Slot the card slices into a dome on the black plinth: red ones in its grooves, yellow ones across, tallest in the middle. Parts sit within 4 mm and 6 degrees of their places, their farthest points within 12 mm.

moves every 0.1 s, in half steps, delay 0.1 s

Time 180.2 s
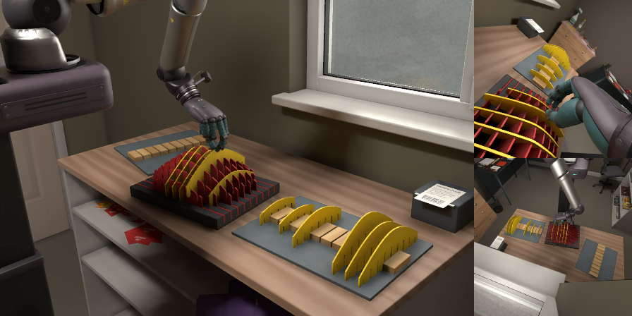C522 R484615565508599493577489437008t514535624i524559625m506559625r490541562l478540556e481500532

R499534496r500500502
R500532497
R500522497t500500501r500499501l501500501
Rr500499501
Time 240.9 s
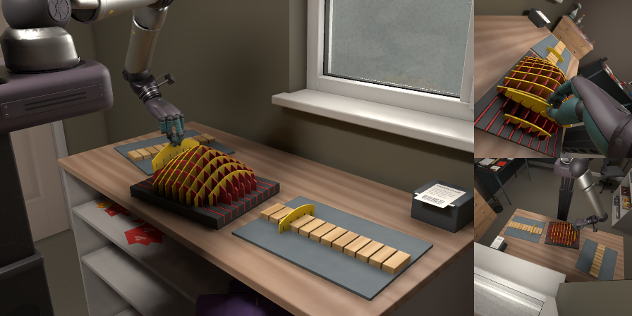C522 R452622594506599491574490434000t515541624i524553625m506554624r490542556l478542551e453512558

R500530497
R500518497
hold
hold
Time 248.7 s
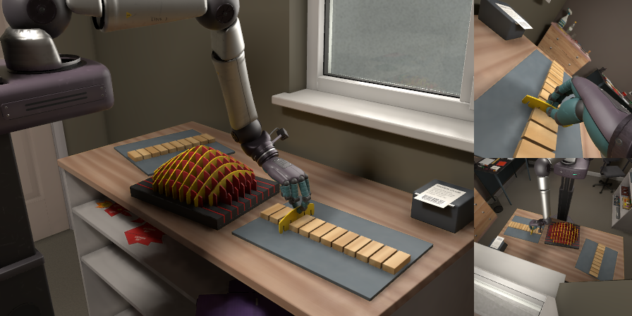C522 R535643528517597483569476432000t515541624i523554625m507554625r490540562l479539556e490520521

R477408516501498501500r500500497l500500498
R458402534503498503500
R438410551504496504500r500501498l500501498
R422422563504494504500
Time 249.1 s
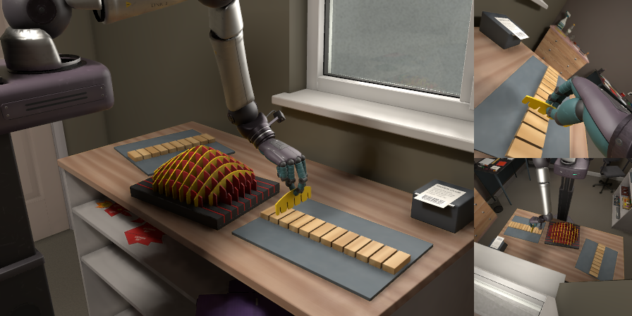C522 R532630531517597484569477432000t515540624i524554625m506554625r491540559l479540553e490507520

R412436570506494506500
R409448573506492506500r499501499l500501499e475456523
R406460575504492507500
R405470577504492507500
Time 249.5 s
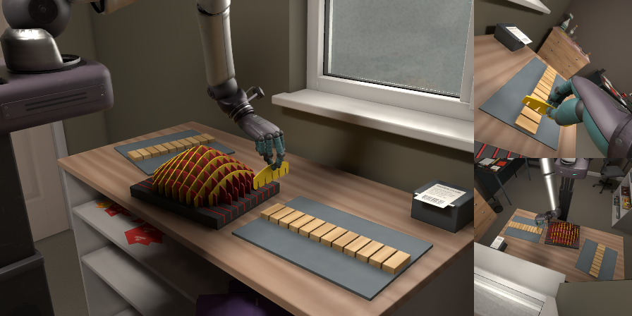C522 R519618542515598487572481434000t515540624i524554625m506554625r490541558l479541552e486496524

R412490573506494506500r500501499
R426514559506494506500
R449532540
R473538520
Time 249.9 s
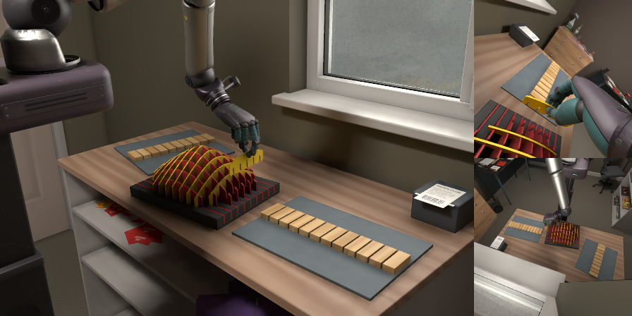C522 R504616555512599490576485437000t515540624i524554625m506554625r490542557l478541551e481494530

R488532508r500501499
R497518500
hold
hold
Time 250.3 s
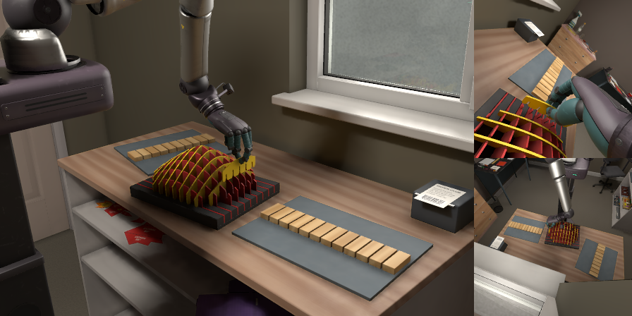C522 R500622558511599491576486437000t515540624i524554625m506554625r490542556l478541551e480499533

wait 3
R500500497
hold
hold
R499510496500500497500
R497522494499500496500
R497540494
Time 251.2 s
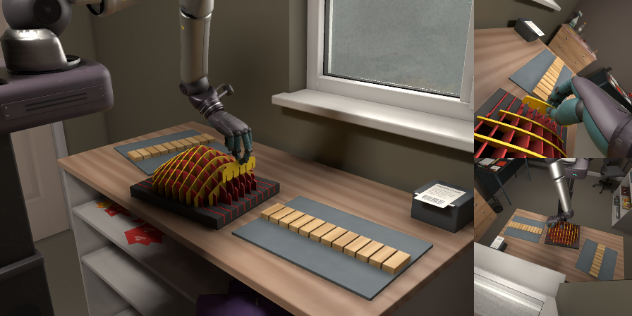C522 R500622558511599491576486437000t515540624i524554625m506554625r490543556l478541551e480500533

R499552496499500496500
R500550497
R500540497
R499524499
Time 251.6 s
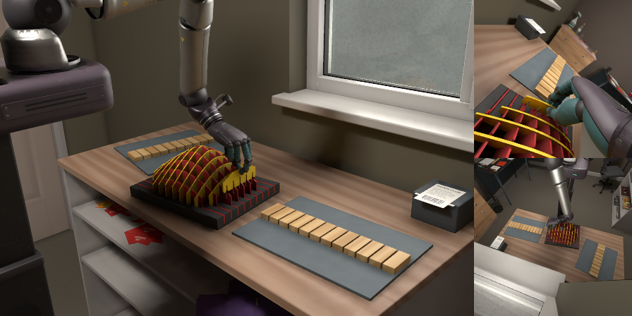C522 R500630557513599490576483437000t515540624i524554625m506554625r490543556l478541551e479507536

hold
hold
hold
hold
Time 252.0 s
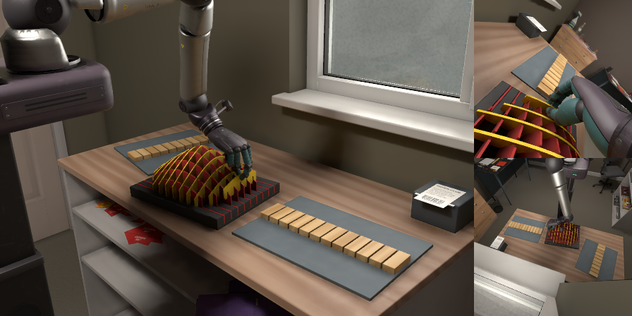C522 R500633558514599490576483437000t515540624i524554625m506554625r490543556l478541551e479509537

Rt501506498i499497499m500497498
R500498497t499500500i500499500m500499500
R502494496t500498500i500502500m500502500
R502490496t500497500i500504500m500504500
R502474496
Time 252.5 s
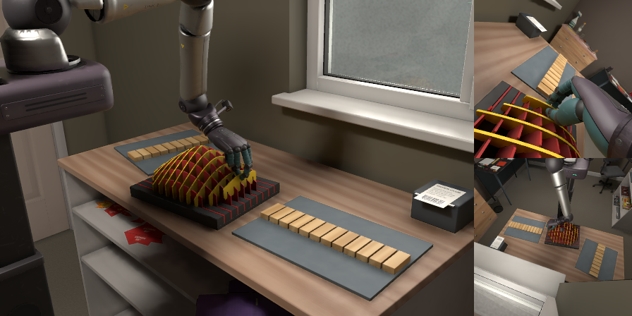C522 R500633558514599490576483437001t515538624i524554626m506554625r490543556l478541551e479509537

R502462496
R510464490501500501500
R516480485500500503500i500501500m500501500r500500501
R516498485t500499500r500497503l500499504
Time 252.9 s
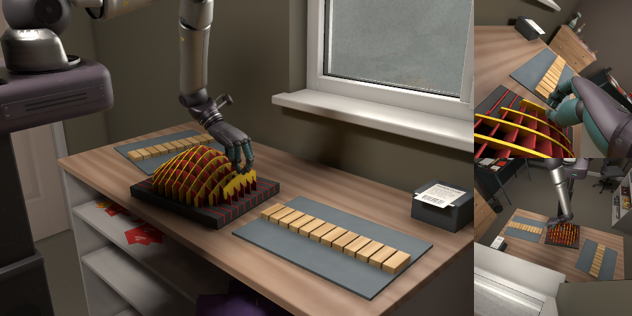C522 R501628557513599490576483437006t515536624i524558625m506558625r490543556l478541551e480505536

R507510490r500498506l500499503
R500520497r500499504l500498506
R499526499t500499500r500500503
R499532499r500500502l501499504
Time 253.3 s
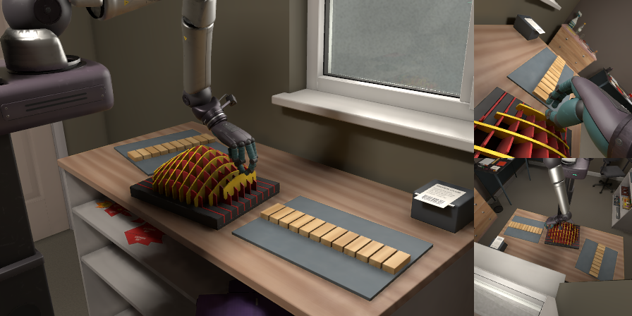C522 R503629556512599490576484437008t515536624i524559625m506559625r490540561l478540555e481505534

R500534497r500500502
R500526497t500498501r500500502
Rt500497501r500500502
Rr500500502
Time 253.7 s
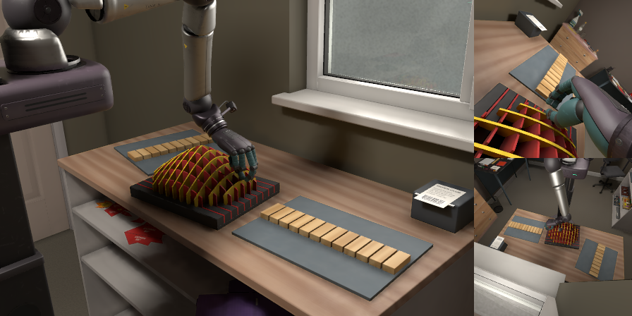C522 R503633556512599490576484437005t514538623i524559625m506559625r490540563l479539559e480509535

Rt501494502
Rt501493502
Rt501492502
R499502496t502478502i500512500m500512500
R499490496t502462500i500524500m500524500
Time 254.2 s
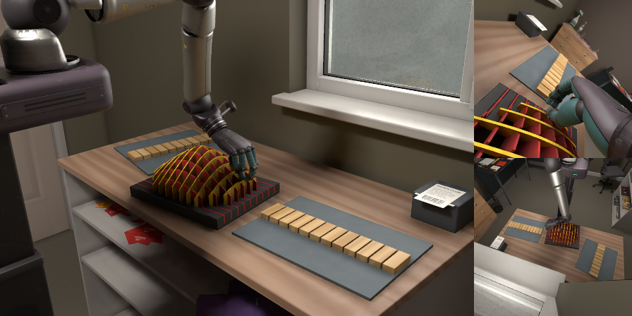C522 R503633556512599490576484437006t514538623i524559625m506559625r490540565l479539559e480509535

R499464496t503457499r500500501
R499430499t501469497i500514499m500514500
R491402503t499475497i500505500
R490382501t496483497
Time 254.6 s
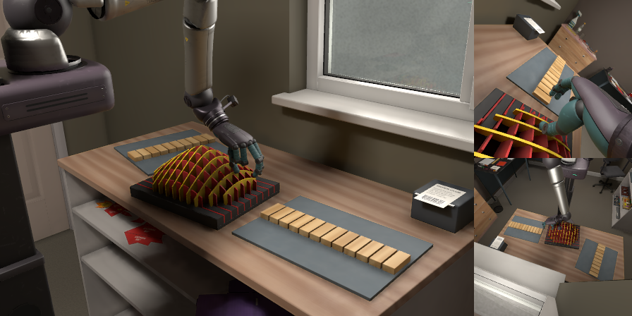C522 R503627555512599490576484437064t517504624i524583625m507583625r490540566l479539559e481505534

R488374490t499504501i500501500
R479376475t500514502
R457392458t501514502
R438414440e487414460
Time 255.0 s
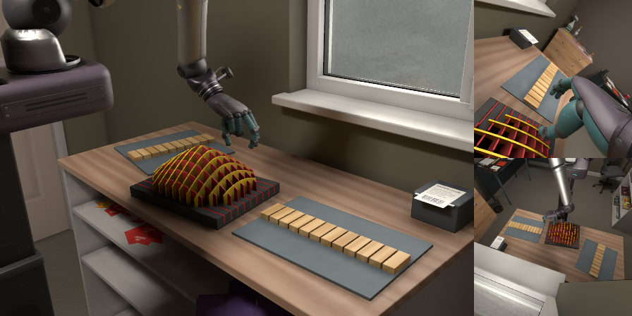C522 R500606554512599490576484437065t516503624i524584625m507584625r490540566l479539559e480487529

R424438429t499504500
R420460424
R428476433
R445488448
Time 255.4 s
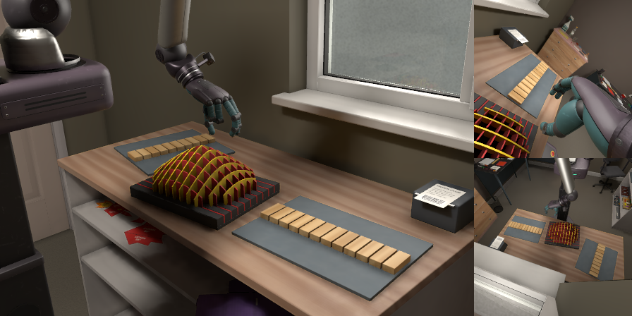C522 R488596543513599490576484437060t515509624i524584625m507584625r490540566l479539559e477474523

R466494467
R482496481
hold
hold
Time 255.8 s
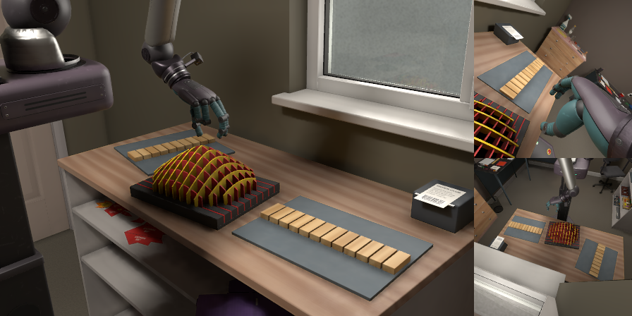C522 R482595537512599490576484437060t515509624i524584625m507584625r490540566l479539559e476472523

hold
hold
hold
hold
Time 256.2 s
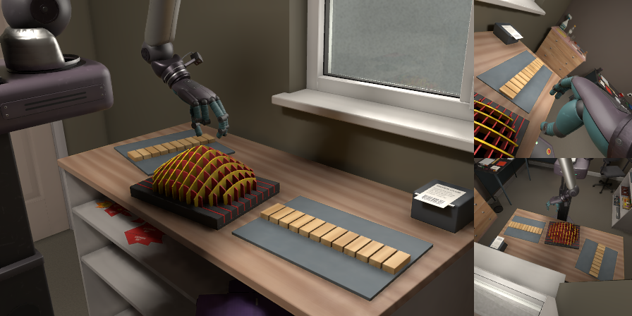C522 R482595537512599490576484437060t515509624i524584625m507584625r490540566l479539559e476471523

hold
hold
hold
hold
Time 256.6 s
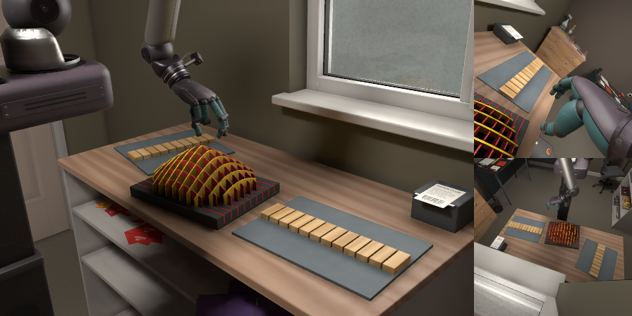C522 R482595537512599490576484437060t515509624i524584625m507584625r490540566l479539559e476471523

done
